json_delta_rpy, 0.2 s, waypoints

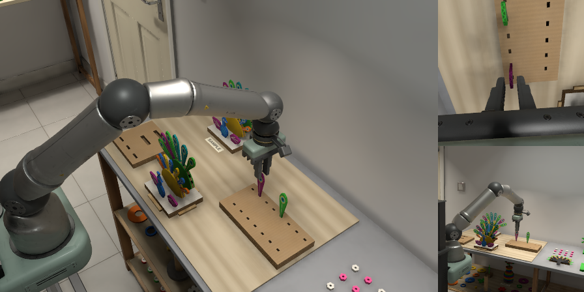R 605 -216 129, 0 0 -100, -100 1 0, 18. Camera 12 -855 971, 43 62 -65, 82 -58 0

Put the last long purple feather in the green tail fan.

{"arm": {"position": {"x": 0.0, "y": 0.0, "z": -15.0}, "rotation": {"roll": 0.0, "pitch": -0.1, "yaw": 0.0}}}
